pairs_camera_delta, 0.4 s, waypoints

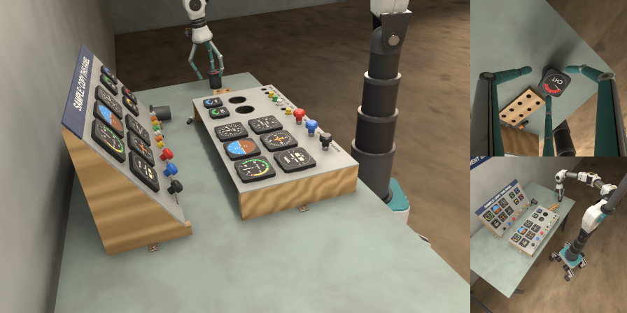R -102 -354 1579, 20 81 56, 90 -37 23, 83, tips 0 -48 199, 42 24 199, -42 24 200. Base. Camera 1392, -8 -85 -53

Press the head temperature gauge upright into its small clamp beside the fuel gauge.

position x=-4 y=-20 z=-14 grip=+1 thumb thumb_x=+0 thumb_y=+0 thumb_z=+0 index index_x=+0 index_y=+0 index_z=+0 middle middle_x=-1 middle_y=-1 middle_z=+0 | base forward=+0 left=+0 turn_left=+0.0
